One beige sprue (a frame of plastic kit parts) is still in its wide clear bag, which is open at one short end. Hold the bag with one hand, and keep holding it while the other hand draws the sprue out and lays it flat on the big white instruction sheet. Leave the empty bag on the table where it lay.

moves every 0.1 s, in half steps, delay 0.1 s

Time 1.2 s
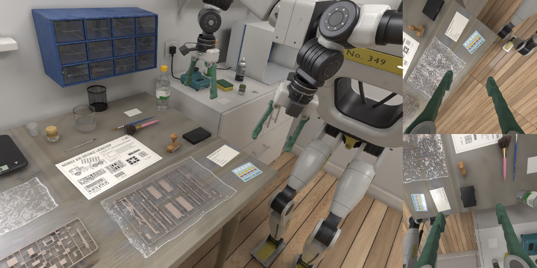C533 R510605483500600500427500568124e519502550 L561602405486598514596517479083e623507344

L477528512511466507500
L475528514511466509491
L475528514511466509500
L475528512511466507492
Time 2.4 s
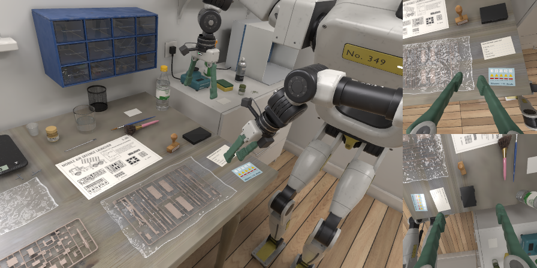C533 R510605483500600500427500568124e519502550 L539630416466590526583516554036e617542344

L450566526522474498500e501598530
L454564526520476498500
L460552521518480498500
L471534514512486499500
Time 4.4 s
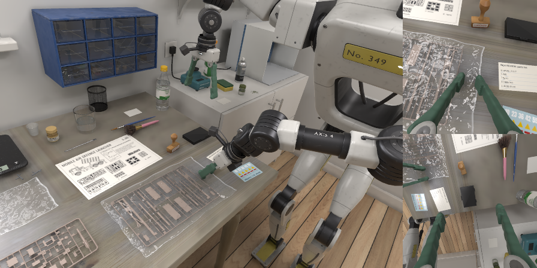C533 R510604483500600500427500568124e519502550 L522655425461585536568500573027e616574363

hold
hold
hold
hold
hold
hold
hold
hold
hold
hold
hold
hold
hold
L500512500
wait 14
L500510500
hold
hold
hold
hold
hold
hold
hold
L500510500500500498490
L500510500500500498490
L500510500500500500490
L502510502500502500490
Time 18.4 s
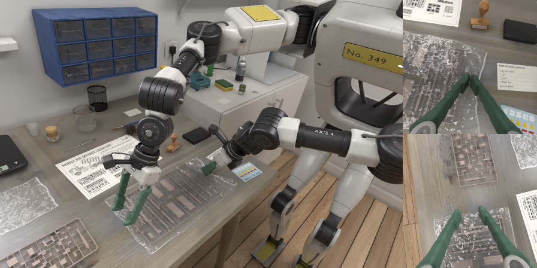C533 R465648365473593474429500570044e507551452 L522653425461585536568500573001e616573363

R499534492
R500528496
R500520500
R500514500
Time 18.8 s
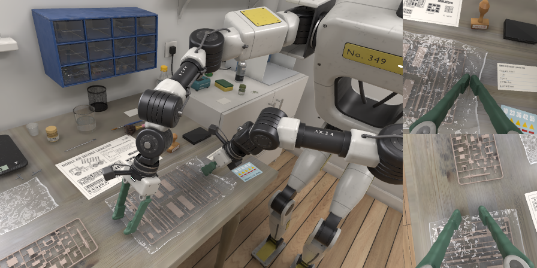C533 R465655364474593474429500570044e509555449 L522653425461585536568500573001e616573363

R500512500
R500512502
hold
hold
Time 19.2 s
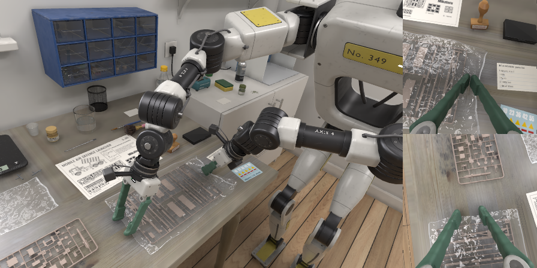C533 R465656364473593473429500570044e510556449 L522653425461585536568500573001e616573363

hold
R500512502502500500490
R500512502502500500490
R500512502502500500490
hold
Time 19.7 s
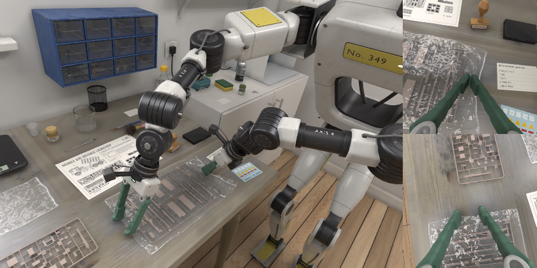C533 R465656364474593473429500570041e510556449 L522653425461585536568500573001e616573363

R500510502502500500490
R498510504502502500490
R498510504500502502490e496498498
R500510502500500502490
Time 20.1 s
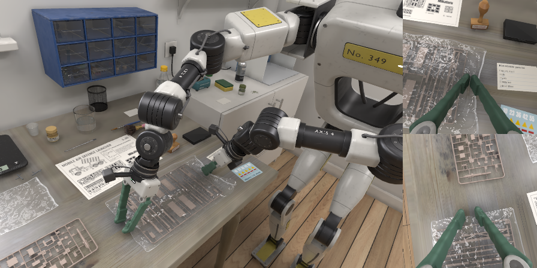C533 R465656364473593474429500571023e510556448 L522653425461585536568500573001e616573363

R500510504502500500490
R498508502502500500492
R498508502502500500493
hold
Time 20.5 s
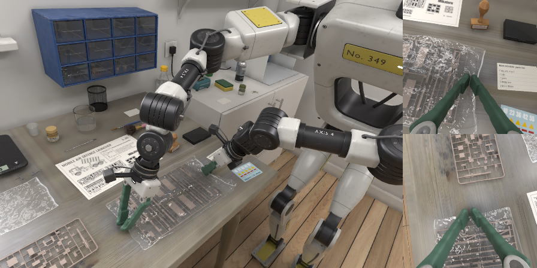C533 R465656364473593474429499571003e510556448 L522653425461585536568500573001e615574362

R500506502500500500495
hold
hold
hold
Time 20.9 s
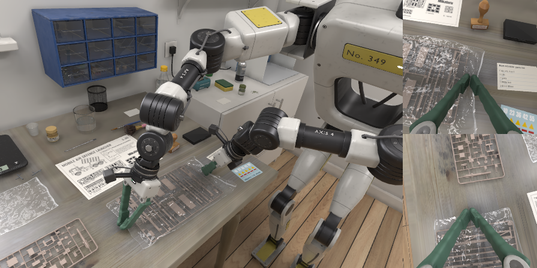C533 R465656364473593474429499571000e510556448 L522653425461585536568500573001e615574362

R500504502
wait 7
L500500500
R500500502 L500498500
R500496502 L500496500
R500492502 L500494500
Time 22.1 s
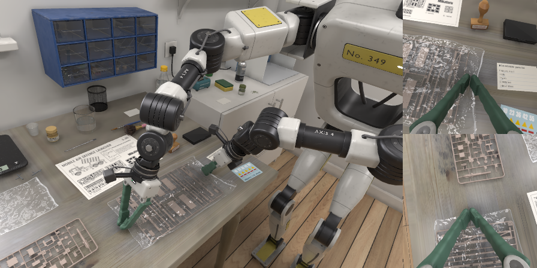C533 R465656364473593474429499571000e510556448 L522653425461585536568500573001e616574362

R502486500 L500494500
R502484500 L500494500
R502484502 L500494502
R502484502 L500494502
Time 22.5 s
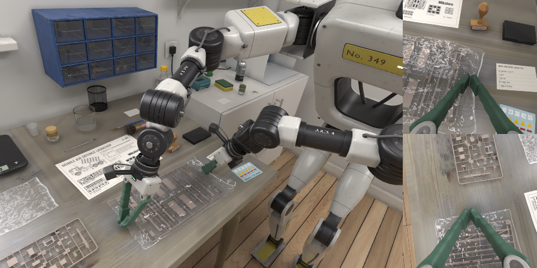C533 R466654364473593474429499571000e509554449 L522652425461585536568500573001e615573362

R500484502 L500492502
R500484502 L502492500
R502486502 L502494498
R502488500 L500494498
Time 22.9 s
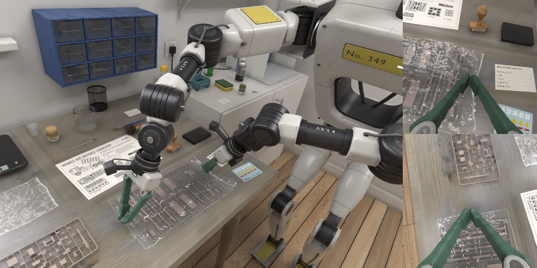C533 R466650365473593474429499571000e508552451 L522650426461585536568500573001e615572362

R500492500 L500494500
R500494500 L500494500
L500494500
L500494500
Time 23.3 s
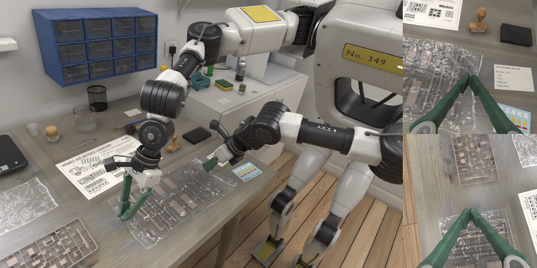C533 R466648365473593474429499571000e507551451 L522649425461585536568500573001e615572361

hold
L500498500
hold
hold
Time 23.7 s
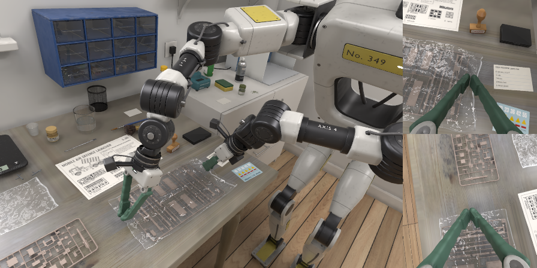C533 R466648365473593474429499571000e507551451 L522648425461585536568500573001e615571361

hold
hold
hold
hold
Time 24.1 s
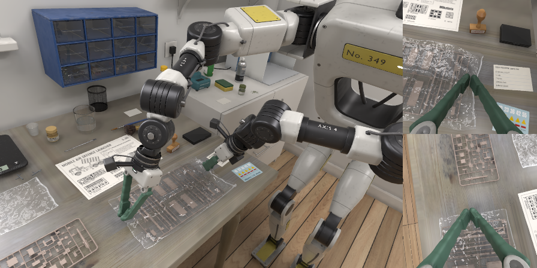C533 R466648365473593474429499571000e507551451 L522648425461585536568500573001e615571361

hold
hold
hold
hold
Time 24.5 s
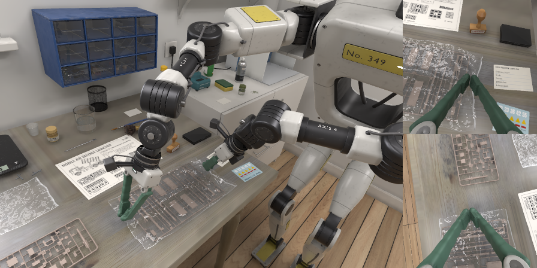C533 R466648365473593474429499571000e507551451 L522648425461585536568500573001e615571361

R500502500500500500510
R502502500500500500509 L500504500
R502504502500500500517 L498506500
R502504502 L498506500
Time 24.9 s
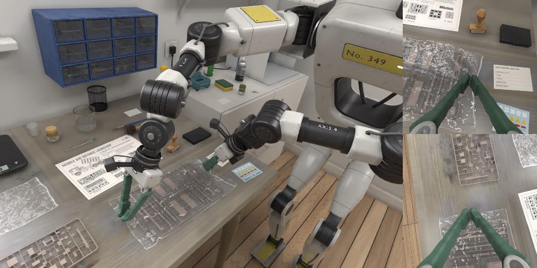C533 R466649365473593474429499571006e507551451 L522648425461585536568500573001e615571361

R502504502500500500517 L498506500
R502504502 L500508498
R502504502500500500509 L500508498
R502504502 L500508498
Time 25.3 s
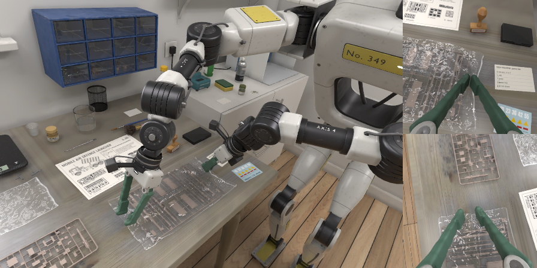C533 R467649365473593474429499571027e507552452 L522650425461585536568500573001e615572361

R500504502500500500508 L498506500
R500504502 L498506498
L498506500
R502502502 L500508500
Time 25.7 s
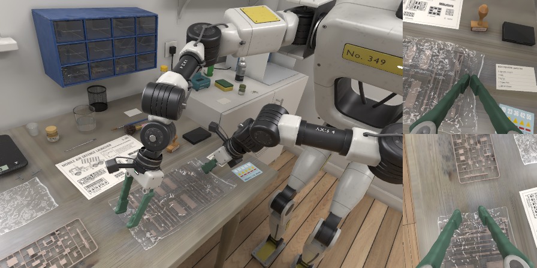C533 R467650366473593474429499571042e507552452 L521651425461585536568500573001e615572362

L500508500
L498506498
L498504498
L498504500
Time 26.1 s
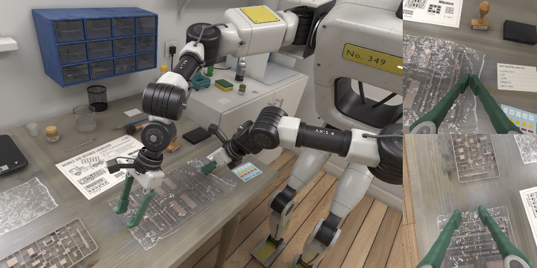C533 R467651366473593474429499571042e507552452 L521653425461585536568500573001e615573362

L500504500
hold
hold
hold
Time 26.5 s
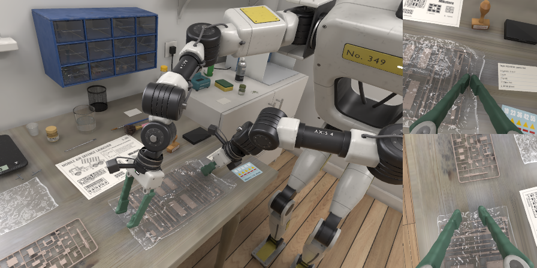C533 R467651366473593474429499571042e507552452 L521653425461585536568500573001e615573362

hold
hold
hold
hold
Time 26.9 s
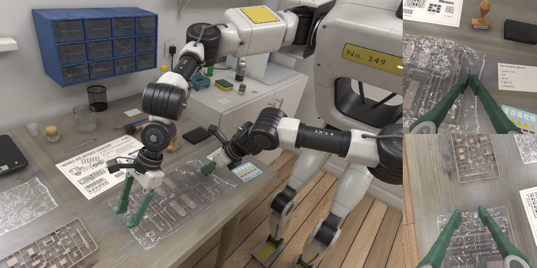C533 R467651366473593474429499571042e507552452 L521653425461585536568500573001e615573362

hold
R500510500
R502518502
R502520502
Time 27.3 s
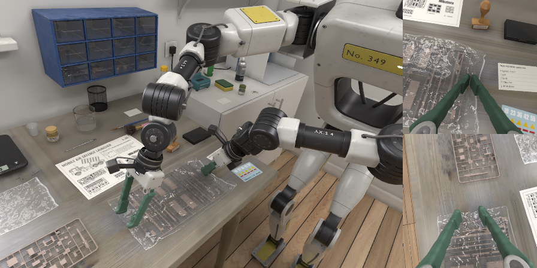C533 R467651366473593474429499571042e507553452 L521653425461585536568500573001e615573362

R502518502
R502516502
R500514500
R500512500
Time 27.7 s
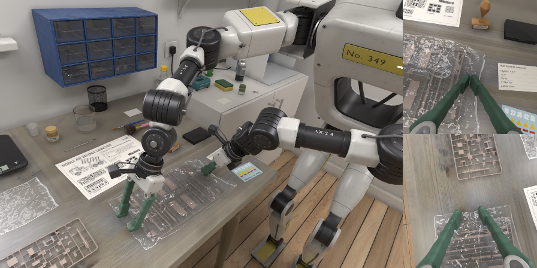C533 R468655366473593474429499571042e507555452 L521653425461585536568500573001e615573362

R500512500500500500503
R500512502500500500503
R500512502502500500503
hold
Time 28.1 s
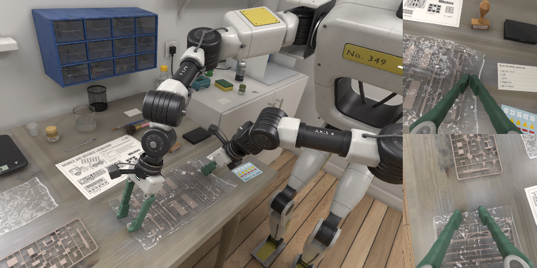C533 R467656366473592473429500571043e507556452 L521653425461585536568500573001e615573362

hold
R502512500
hold
hold
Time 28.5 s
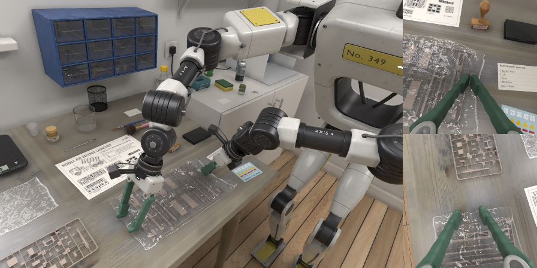C533 R467656366473593473429500571045e507556452 L521653425461585536568500573001e615573362

hold
R502512500502500500490
R502512500502500500490
R502512500502498500490
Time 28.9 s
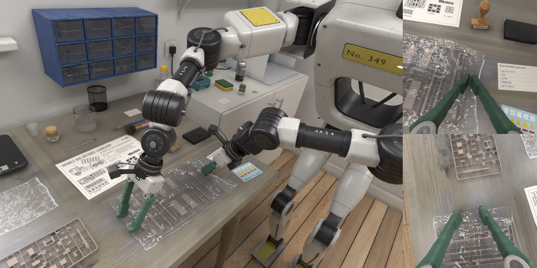C533 R467656366473593474430500571045e507556452 L521653425461585536568500573001e615573362

R500512502502500500490
R498512504500500500490
R498512504500500502490
R500510502502500502490
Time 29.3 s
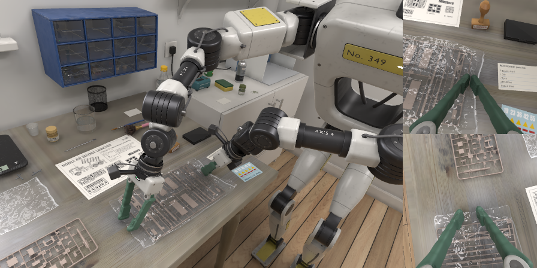C533 R468656366474593473429500571026e507556452 L521653425461585536568500573001e615573362

R502510500502500500490
R500510502502500500491
R498510502500500500493
R498508502
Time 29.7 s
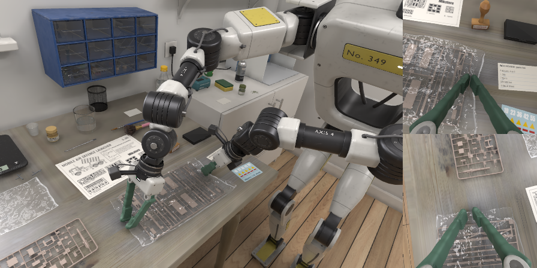C533 R468656366473593474429500571009e508556452 L521653425461585536568500573001e615573362

R500508502500500500495
hold
hold
hold
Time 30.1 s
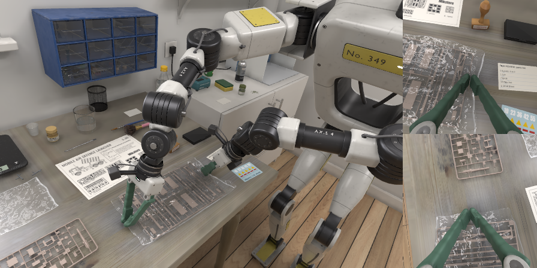C533 R467656366473592473429500571000e507556452 L521653425461585536568500573001e615573362

hold
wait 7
R502504500
R502502502
R500498502
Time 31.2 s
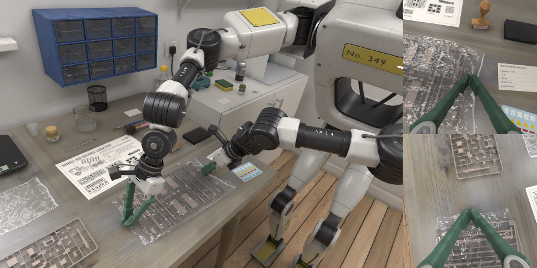C533 R468656366473593473429500571000e507556452 L521653425461585536568500573001e615573362

R500494500
R500490500
R502486500
R500486500e498484498
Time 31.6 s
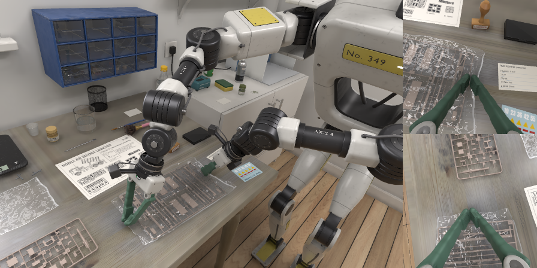C533 R468655366473593474429500571000e507556453 L521653425461585536568500573001e615573362

R500486500
R502488500
R502490502
R500488502
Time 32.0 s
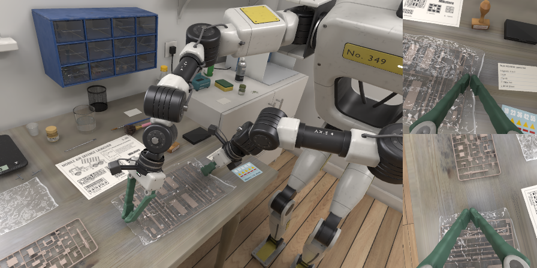C533 R468652366473593473429500571000e506553453 L521653425461585536568500573001e615573363

R500488502
R500492500
R500496498
R500498498
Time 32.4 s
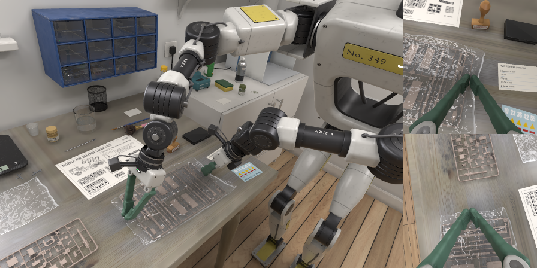C533 R468650367473593474429500571000e506552454 L521653425461585536568500573001e615573363

hold
hold
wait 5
R502502502500500500515
R502506504500502500535
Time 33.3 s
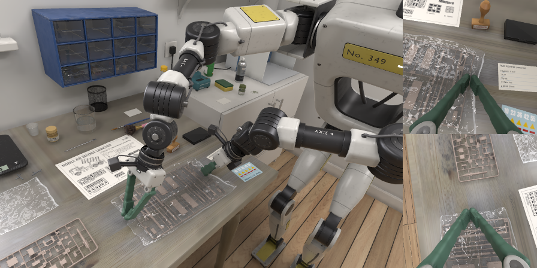C533 R468650367473593474429500571000e506552454 L521653425461585536568500573001e615573363

R499508506
R500508504500504500540
R500508504500504500540
R502512504500502500530
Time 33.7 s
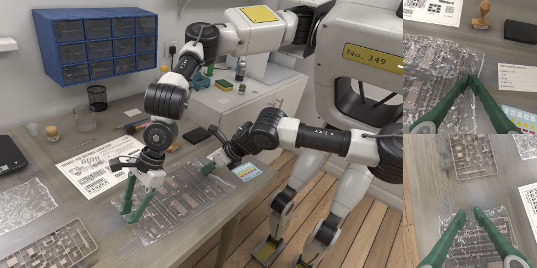C533 R468651368472593474431500572028e506553454 L521653425461585536568500573001e615573363

R500516504500502500500
R500520502
R500520500
R500518500
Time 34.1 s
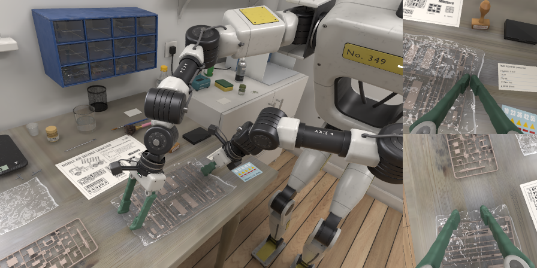C533 R468655368472593474432500573051e506555454 L521653425461585536568500573001e615573363

R500516500
R500520502
R500522502
hold
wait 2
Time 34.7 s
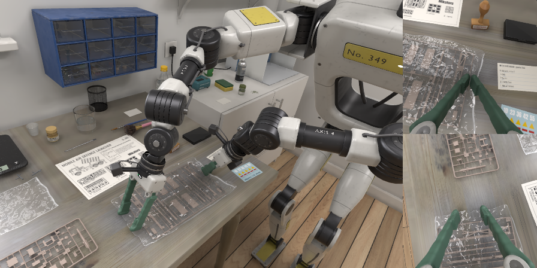C533 R468655368472592474432500573051e506556454 L521653425461585536568500573001e615573363

R500522502502500500490
R500522502502500500490
R500522502502500500490
R498522504502500500490
R498522504502500500490
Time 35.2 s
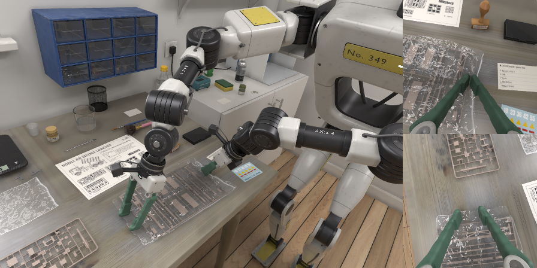C533 R468656368472592474432500573042e507556454 L521653425461585536568500573001e615573363

R498522504502500500490
R497520506502500500490
R497520506502500500490
R497520506502500500490
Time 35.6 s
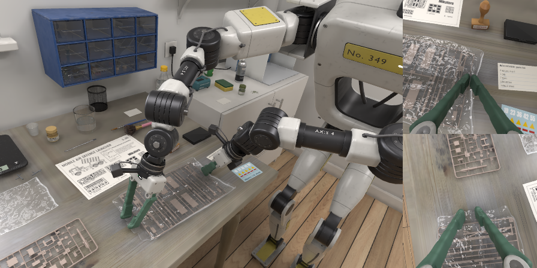C533 R468656367472592474432500573024e507556453 L521653425461585536568500573001e615573363

R497520506502500500490
R497518506502500500492
R497518508502500500493
hold
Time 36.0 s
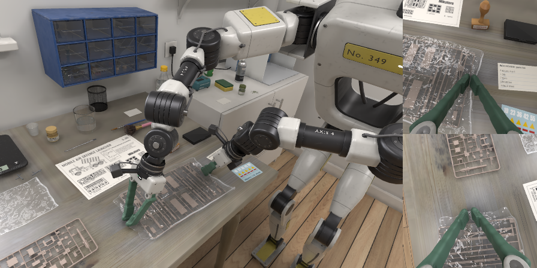C533 R468656368472592474432500573005e507556453 L521653425461585536568500573001e615573363

R500516504502500500495
hold
hold
hold
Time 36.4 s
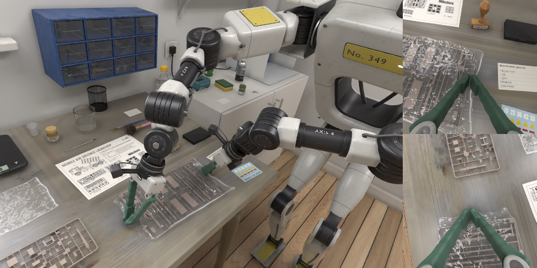C533 R468656368472593474432500573000e507556453 L521653425461585536568500573001e615573363

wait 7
R500512504
R500510504
R500506504
R500500504
R500494504
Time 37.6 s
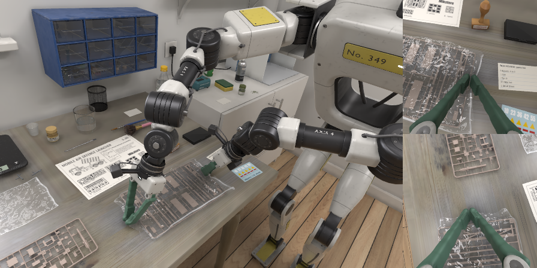C533 R468656368472593475432500573000e507556453 L521653425461585536568500573001e615573363

R500486502
R500482502
R502482502
R502486500
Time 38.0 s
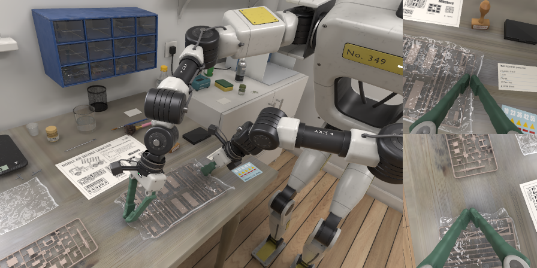C533 R468654369472593475432499573000e506555454 L521653425461585536568500573001e615573363

hold
hold
R500500500 L500500500
hold
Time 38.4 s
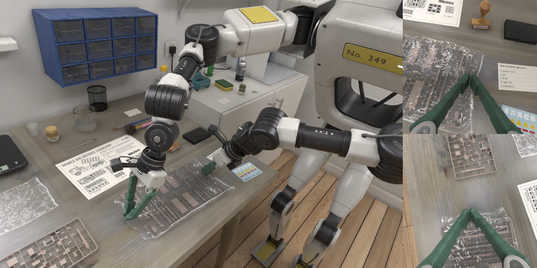C533 R468652369472593475432499573000e506554455 L521653425461585536568500573001e615573363

hold
hold
hold
hold
hold
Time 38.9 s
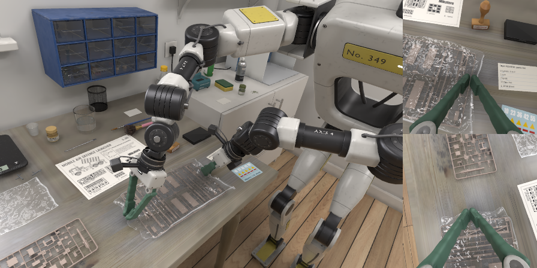C533 R468652368472593475432499573000e506554455 L521653425461585536568500573001e615573363

hold
hold
hold
hold
hold
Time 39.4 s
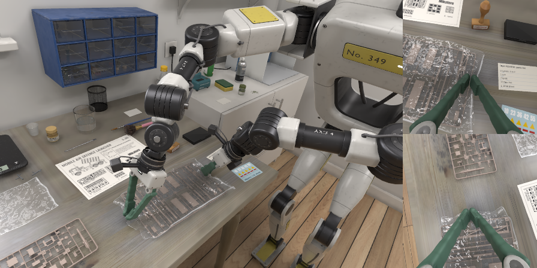C533 R468652368472593475432499573000e506554455 L521653425461585536568500573001e615573363

hold
hold
hold
hold
R500500500500500500510
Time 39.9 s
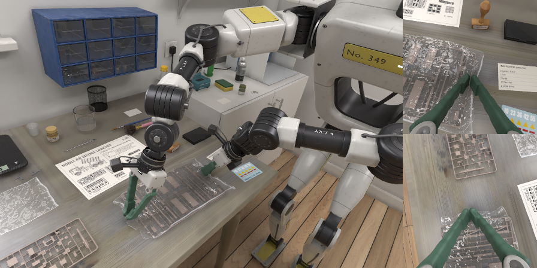C533 R468652368472593475432499573000e506554455 L521653425461585536568500573001e615573363

R500500500500500500506
R500500500500500500508
hold
R500500500500500500509
